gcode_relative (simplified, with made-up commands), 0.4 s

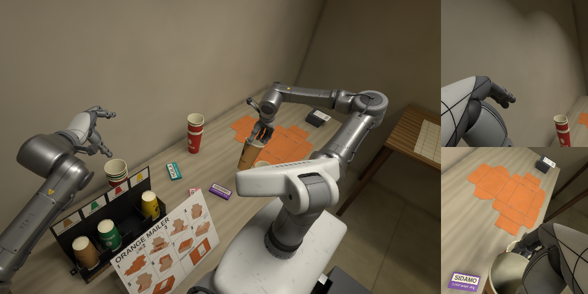R 422 -503 382, 10 41 -91, -5 -91 -42, 74, tips 11 7 134, 25 97 136, 7 98 135, -11 97 131. L 614 46 610, 8 -62 -78, -73 50 -47, 104, tips 9 10 133, 26 -113 135, 7 -112 136, -10 -43 71. Base. Camera 22 317 1164, 42 -60 -69, -74 -66 12

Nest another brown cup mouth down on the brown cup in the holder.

T1 G91 G1 X42.7 Y94.1 Z20.4 A25.6 B-0.7 C-1.6 S58.9
T2 G91 G1 X-0.4 Y0.0 Z0.2
